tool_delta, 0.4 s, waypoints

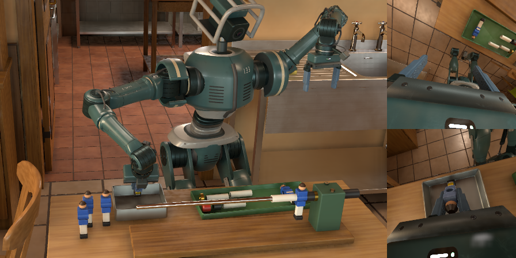R -140 909 1648, -12 79 61, 98 0 19, 25. L 476 612 1885, 0 100 0, -91 0 -41, 110. Base. Camera 984, 2 39 92, 100 -5 0

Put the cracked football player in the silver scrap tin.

R464500511500471500498 L500500500 B500500500
